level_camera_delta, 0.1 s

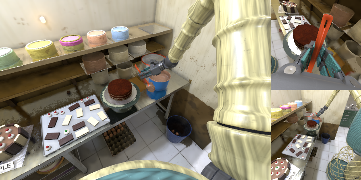R 47 516 710, -81 58 13, 17 1 99, 18. Base. Camera 1642, 0 69 73, 100 0 0

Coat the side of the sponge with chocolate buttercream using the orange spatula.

R491486496501486511483 B500500500
